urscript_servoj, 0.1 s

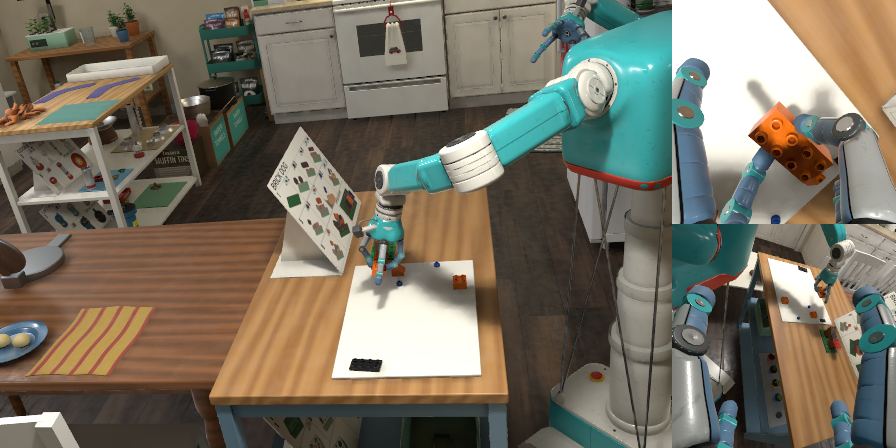R joints 56 45 -28 117 119 -73 74, 326 -53 418, -31 82 -48, 94 20 -27, 126, tips 0 -73 123, 72 0 123, 0 72 123, -72 0 123. L joints -25 85 0 107 -116 62 66, 286 616 97, 14 21 -97, 64 73 25, 26, tips 0 20 123, 76 0 121, 0 -19 123, -77 0 122. Torso joints 527. Base. Camera -861 1404 912, 77 -46 -45, -57 -81 -14
servoj([0.9843, 0.7804, -0.4885, 2.0412, 2.0846, -1.2760, 1.2987]) # right
rq_move(0) # right
set_thumb([0.000, -0.073, 0.123]) # right
set_index([0.072, 0.000, 0.123]) # right
set_middle([0.000, 0.072, 0.123]) # right
set_ring([-0.072, 0.000, 0.123]) # right
servoj([-0.4325, 1.4868, -0.0087, 1.8715, -2.0199, 1.0897, 1.1566]) # left
rq_move(203) # left
set_thumb([0.000, 0.020, 0.123]) # left
set_index([0.076, 0.000, 0.121]) # left
set_middle([0.000, -0.019, 0.123]) # left
set_ring([-0.077, 0.000, 0.122]) # left
set_torso([0.527])
set_base([0.000, 0.000, 0.0000])

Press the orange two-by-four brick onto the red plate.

servoj([0.9846, 0.7801, -0.4888, 2.0398, 2.0847, -1.2764, 1.2980]) # right
servoj([-0.2260, 1.4167, -0.1309, 1.9062, -2.1172, 1.1546, 1.2367]) # left
rq_move(233) # left
set_thumb([0.000, 0.002, 0.113]) # left
set_middle([0.000, 0.007, 0.107]) # left
set_ring([-0.076, 0.000, 0.122]) # left
